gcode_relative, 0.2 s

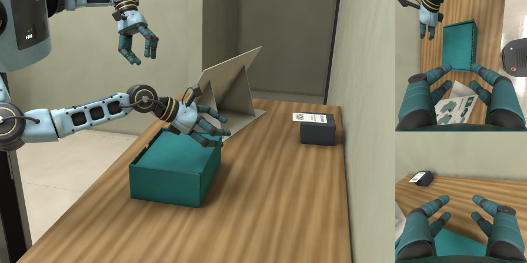R 660 -169 194, 84 28 -46, 21 -96 -20, 40, tips 19 -28 131, 19 28 131, -19 28 131, -19 -28 131. L 417 41 328, 35 -39 -85, -90 10 -42, 33, tips 19 25 131, 19 -25 131, -19 -25 131, -19 25 131. Base. Camera 706 -1194 636, -9 91 -40, 99 10 1

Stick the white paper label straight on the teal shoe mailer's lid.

T1 G91 G1 X-1.4 Y-1.5 Z0.6
T2 G91 G1 X-1.3 Y-1.4 Z0.5 A0.0 B0.0 C0.0 S33.0
M100 (base) 12.5 6.0 0.9
